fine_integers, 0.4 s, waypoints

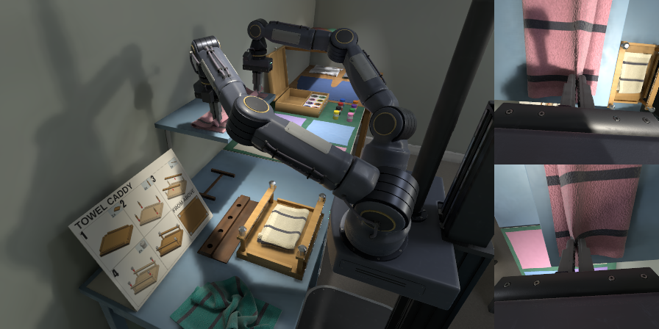R 589 -359 381, 0 0 -100, 100 0 0, 5. L 599 -35 380, -1 -17 -99, -100 1 0, 4. Base. Camera 125 781 794, 34 -77 -54, -91 -41 0
58907,-35927,38051,22178,22214,4,500,59875,-3453,37999,21208,-21379,1780,351,0,0,0

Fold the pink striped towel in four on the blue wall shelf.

58573,-35993,36540,22192,22222,3,675,59443,-3478,36533,21187,-21346,1734,65,2,5,0
